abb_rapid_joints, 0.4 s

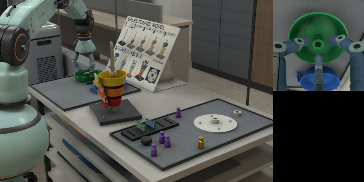R joints -44 62 52 -7 60 71, 464 470 833, 0 -1 -100, 91 -41 0, 43, tips 0 -29 147, 26 15 147, -26 15 147. Torso joints 275. Base. Camera -327 -1188 1389, 51 79 -34, 83 -55 -3
MoveAbsJ [-43.8,62.4,52.0,-6.6,60.3,71.1], vmax, fine, tool0;
g_MoveTo 43.1;
Set_thumb [0.0,-29.4,146.6];
Set_index [25.7,14.9,146.8];
Set_middle [-25.5,15.0,146.6];
Set_torso [275.0];
Set_base [0.0,0.0,0.0];

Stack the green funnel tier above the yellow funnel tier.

MoveAbsJ [-43.7,63.8,51.9,-6.6,58.8,71.2], vmax, fine, tool0;
g_MoveTo 43.5;
Set_thumb [0.0,-29.5,146.7];
Set_index [25.4,15.3,146.9];
Set_middle [-25.8,15.2,146.7];
